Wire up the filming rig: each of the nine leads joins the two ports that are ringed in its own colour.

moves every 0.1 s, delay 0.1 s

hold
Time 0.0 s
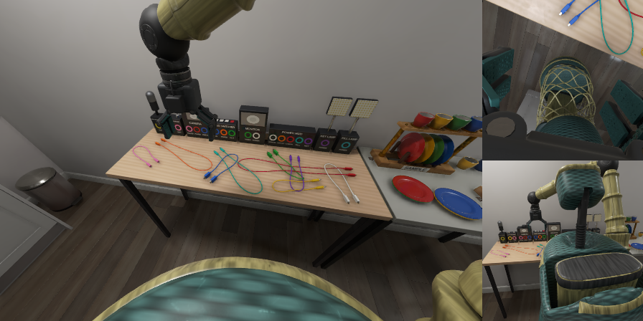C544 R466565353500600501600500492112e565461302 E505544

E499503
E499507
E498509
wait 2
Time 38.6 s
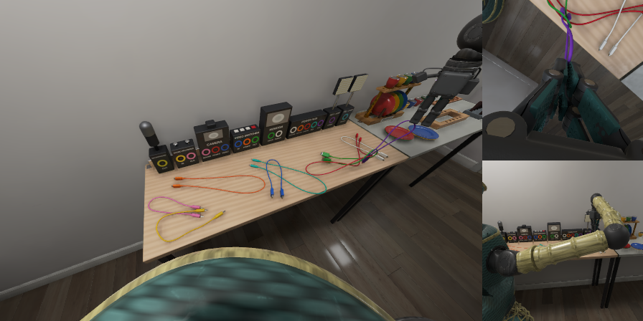C546 R654569378506599491576501565003e678532265 E505546

R504495527501526500500
R503496522501522499500
R502497517500517499500
R502498511500511500500
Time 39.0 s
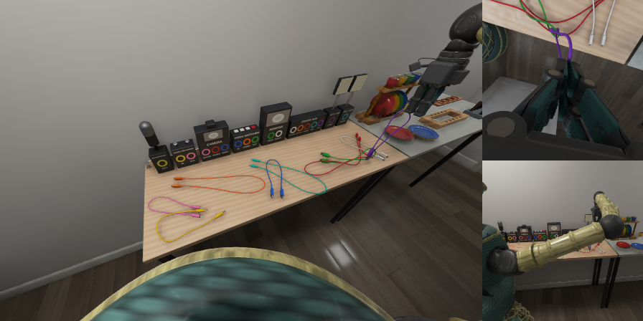C546 R657567389503599490594500534003e673525275 E505546

R501499507501506500500
hold
hold
R499499500500500500500
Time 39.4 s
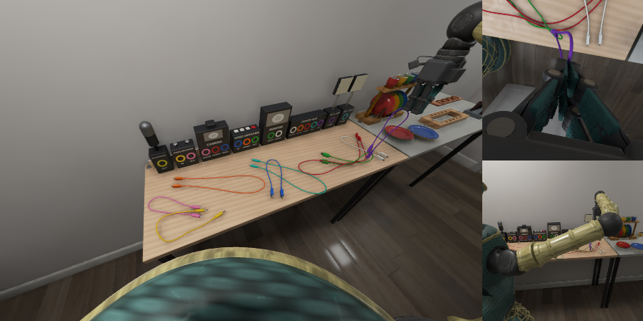C546 R657567391502600490597500526003e671523278 E505546

R499499500
hold
hold
hold
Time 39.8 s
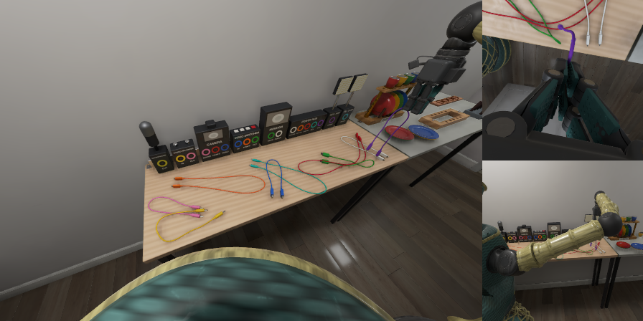C546 R657567391502599490597500526003e671523278 E505546

hold
hold
hold
hold
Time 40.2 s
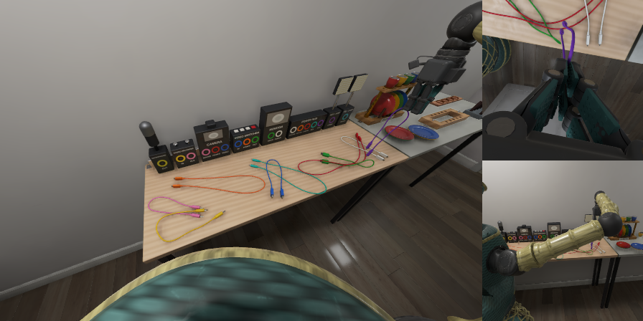C546 R657567391502599490597500526003e671523278 E505546

hold
hold
hold
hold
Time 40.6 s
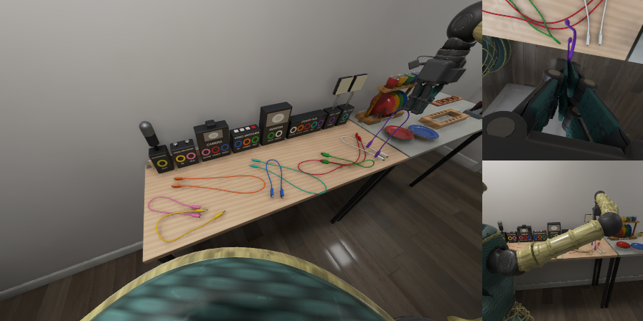C546 R657567391502599490597500526003e671523278 E505546

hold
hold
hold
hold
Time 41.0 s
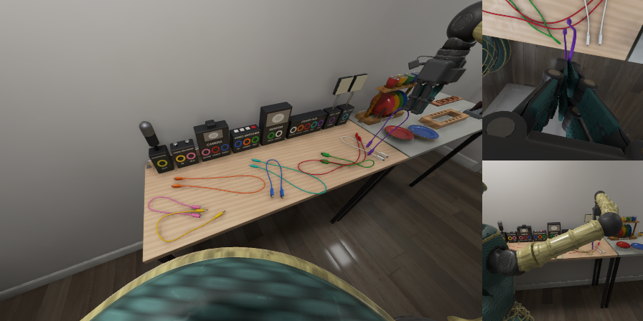C546 R657567391502599490597500526003e671523278 E505546

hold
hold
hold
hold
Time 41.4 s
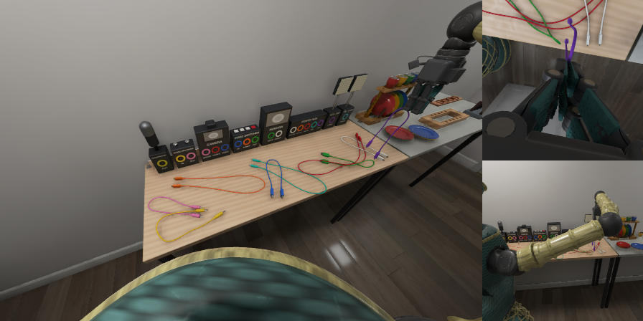C546 R657567391502599490597500526003e671523278 E505546

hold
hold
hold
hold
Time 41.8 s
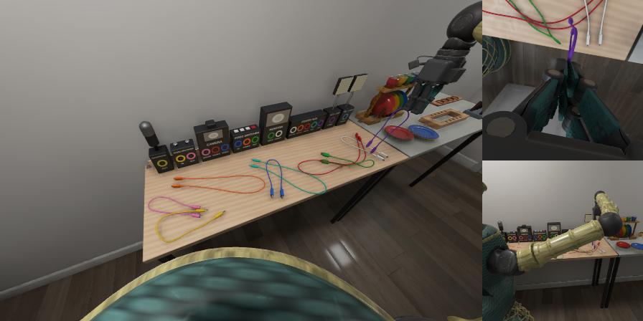C546 R657567391502599490597500526003e671523278 E505546

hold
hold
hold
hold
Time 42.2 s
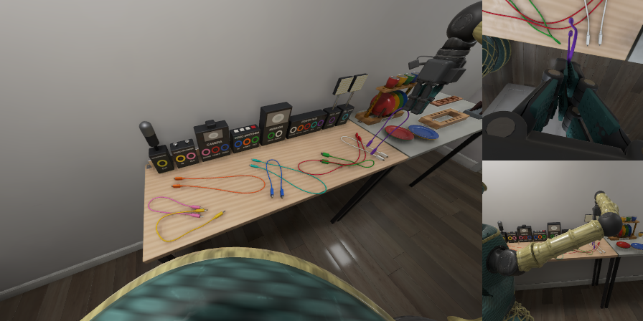C546 R657567391502599490597500526003e671523278 E505546

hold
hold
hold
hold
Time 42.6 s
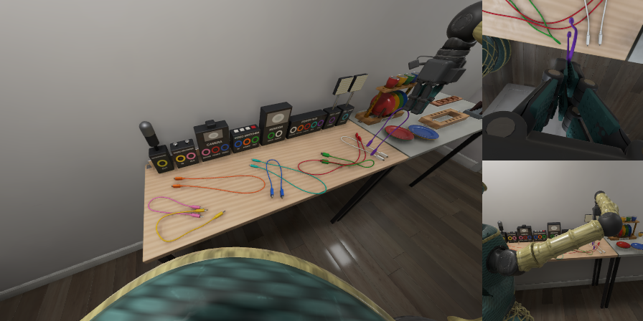C546 R657567391502599490597500526003e671523278 E505546

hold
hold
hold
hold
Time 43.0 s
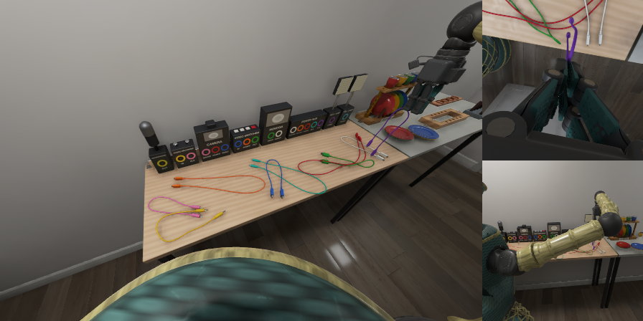C546 R657567391502599490597500526003e671523278 E505546

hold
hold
R499499500
R498499503
R496498507
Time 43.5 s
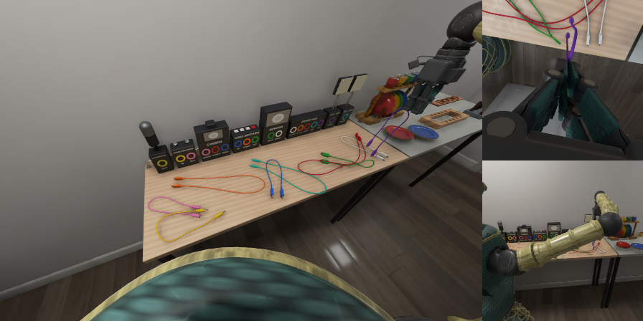C546 R657567392502599490597500526003e671523278 E505546

R493497513
R490497520
R487498528e485494527
R485498535e481494533
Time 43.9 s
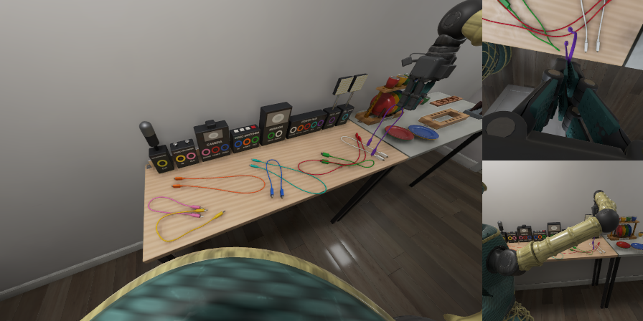C546 R654566399502599490597501526003e667521284 E505546

R484501541e477494539
R482504545
R479509546
R478513542
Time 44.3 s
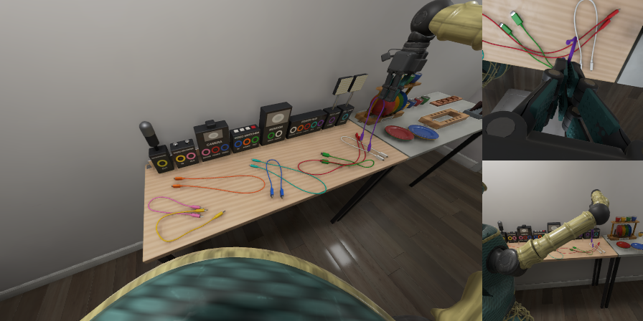C546 R647567417502599489597501526003e657518301 E505546

R473516531e480505530
R466518519e487505519
R459518505e494502508
R454516496e498499502
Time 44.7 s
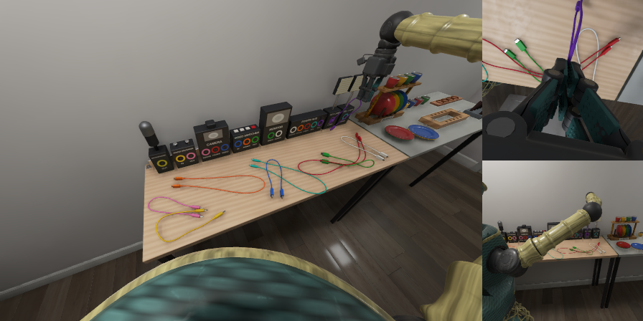C546 R634575429503599490597500526003e647519315 E505546

R453514490e499497499
R454514488e499497499
R456516488e499498500
R458518487e498499502
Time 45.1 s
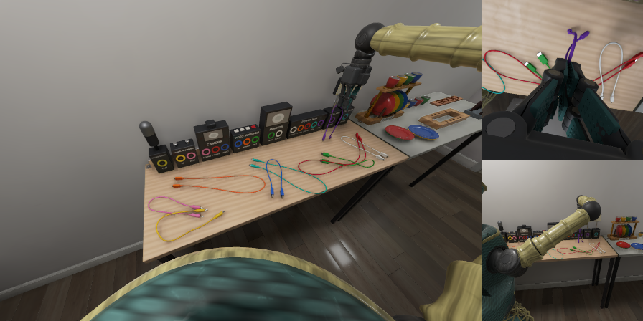C546 R614582425503600491597499526003e646518315 E505546

R460521488e498501503
R461525488e497503506
R463530490e496505508
R467534491e495507510
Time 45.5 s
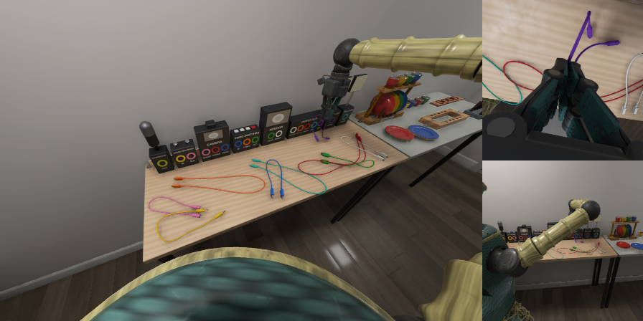C546 R596593420503600491597500526003e645518317 E505546

R471537492e495509511
R474540493e495511512
R479542495e496513512
R482543496e496514512
